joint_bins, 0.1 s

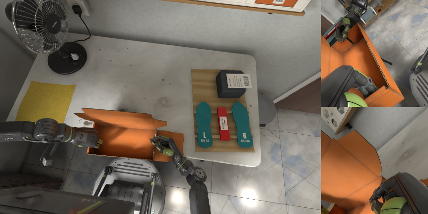R joints -28 26 -4 92 129 -51 -33, 274 -145 53, -1 100 -10, 100 1 -3, 0, tips 18 61 117, 20 67 124, 6 45 63, -10 43 56, -22 42 51. L joints 42 56 -91 122 -124 37 159, 247 113 27, 2 2 -100, -5 100 2, 7, tips 17 -31 125, 23 -52 123, 6 -52 123, -10 -43 51, -23 -42 50. Torso joints 455. Base. Camera 173 -187 809, 35 4 -94, 14 -99 1

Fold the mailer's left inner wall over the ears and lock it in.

128 128 128 128 128 128 128 0 128 128 128 128 128 128 128 128 128 128 128 128 128 128 128 128 128 130 131 124 133 133 0 128 134 130 128 127 129 128 127 128 128 128 128 128 128 128 128 128 128 128
